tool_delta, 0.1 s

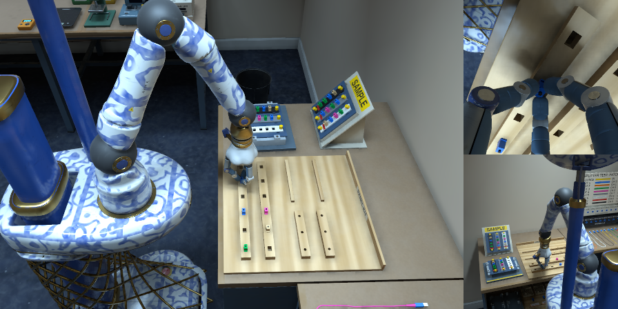R 24 918 810, 0 100 -1, 100 0 3, 9, tips 0 -11 146, 11 6 147, -13 7 147. Base. Camera 962, -1 71 70, 100 1 0

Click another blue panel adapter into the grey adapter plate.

R500500500500500500491t500504498i491496496m509496496 B500500500
